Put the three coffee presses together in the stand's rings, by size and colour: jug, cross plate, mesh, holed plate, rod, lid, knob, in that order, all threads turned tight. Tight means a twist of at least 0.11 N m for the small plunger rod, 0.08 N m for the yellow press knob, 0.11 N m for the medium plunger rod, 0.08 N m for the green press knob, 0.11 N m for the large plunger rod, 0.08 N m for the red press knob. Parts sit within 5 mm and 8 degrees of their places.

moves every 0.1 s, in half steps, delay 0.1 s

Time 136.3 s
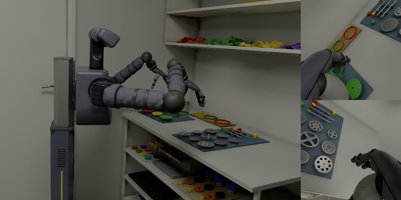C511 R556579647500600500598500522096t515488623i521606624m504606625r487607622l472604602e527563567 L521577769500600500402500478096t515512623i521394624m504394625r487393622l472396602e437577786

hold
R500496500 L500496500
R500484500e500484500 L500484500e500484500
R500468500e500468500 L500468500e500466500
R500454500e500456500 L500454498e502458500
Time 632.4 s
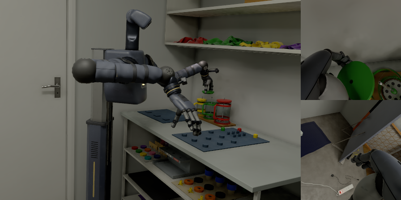C511 R539583542500600500575500433096t515488623i521606624m504606625r487607622l472604602e443531533 L613590836500600500447500415086t516503624i524403625m506402625r490457556l478458551e528568790

L529502458502500501500
L525504459
L518512471
L507516488
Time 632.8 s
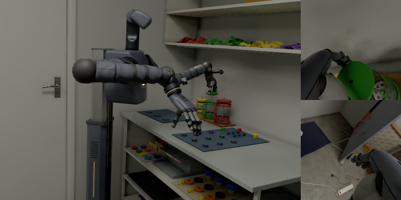C511 R539583542500600500575500433096t515488623i521606624m504606625r487607622l472604602e443531533 L619591828499600502447501415086t516503624i524403625m506402625r490457556l478458551e532569787

L501512496
hold
L500500500
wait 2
L500502502
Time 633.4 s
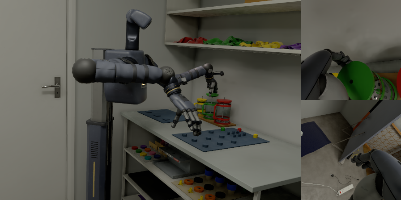C511 R539583542500600500575500433096t515488623i521606624m504606625r487607622l472604602e443531533 L620593827499600501447501415086t516503624i524403625m506402625r490457556l478458551e533571786

L500506502
L500508500
L498510500
L498508500t499486501
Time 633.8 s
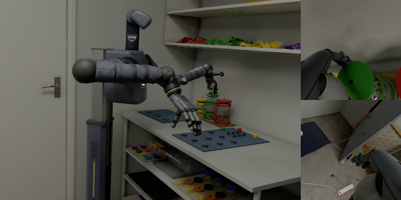C511 R539583542500600500575500433096t515488623i521606624m504606625r487607622l472604602e443531533 L620594827499600501447501415086t516503624i524403625m506402625r490457556l478458551e533571785

L500508500
L500508500
L500510500
L500508500
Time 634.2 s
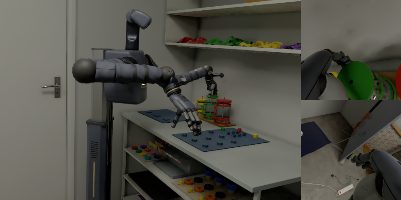C511 R539583542500600500575500433096t515488623i521606624m504606625r487607622l472604602e443531533 L620596827499600501447501415086t515503624i524403625m506402625r490457556l478458551e532572785

L500508500
hold
hold
Lt501486502
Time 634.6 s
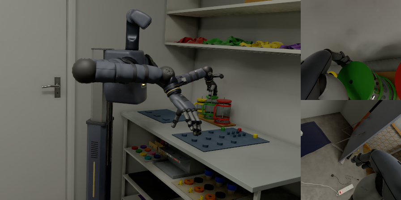C511 R539583542500600500575500433096t515488623i521606624m504606625r487607622l472604602e443531533 L620598827499600501447501415086t515503624i524403625m506403625r490457556l478458551e532572785

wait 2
L498506500502500500500
L498514500
L499518502
L500516502
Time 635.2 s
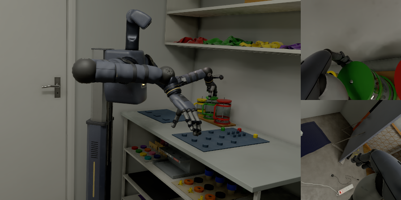C511 R539583542500600500575500433096t515488623i521606624m504606625r487607622l472604602e443531533 L619600827500600502447502415086t515503625i524403625m506403625r490457556l478458551e531573785

L500514500
L500514500
L498514500
L498516500
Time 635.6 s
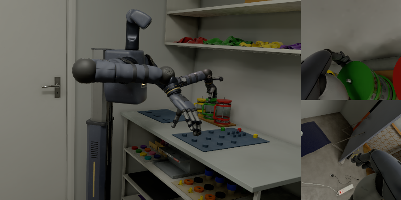C511 R539583542500600500575500433096t515488623i521606624m504606625r487607622l472604602e443531533 L620603827500600502447502415086t515503625i524403625m506403625r490457556l478458551e531574785

L500514500
Lt502486501i499509501
hold
hold
L500500500
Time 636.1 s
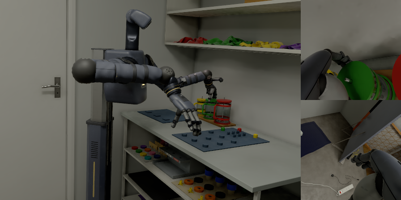C511 R539583542500600500575500433096t515488623i521606624m504606625r487607622l472604602e443531533 L619604827500600502447502415086t516503624i524403625m506403625r490457556l478458551e531575784

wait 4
L500500500
hold
Lt500486502
Lt500490501i500506501m500505500
L500504500t500497500i500502500m500501500
L502506500t500501500i500499500m500499500
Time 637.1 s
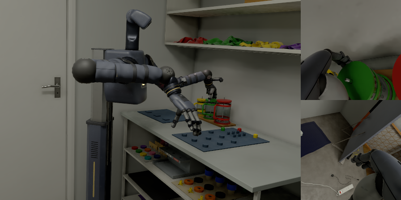C511 R539583542500600500575500433096t515488623i521606624m504606625r487607622l472604602e443531533 L619604827499600502447501415086t516504624i524403625m506403625r490457556l478458551e531575785

Lt500502500i500498500m500498500
Lt500503500i500496500m500496500
L500502500t500504500i500495500m500495500
Lt500506499i500494499m500493500r500501502l500501501
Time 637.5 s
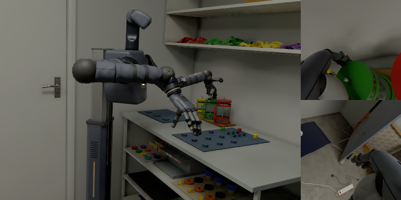C511 R539583542500600500575500433096t515488623i521606624m504606625r487607622l472604602e443531533 L620605827499600502447502415093t516507624i524399625m506400625r490457556l478458551e531575784

Li500496499r500502506l500502503
Lr500502504l500502505
Li500499500r500502507
Ll501501505
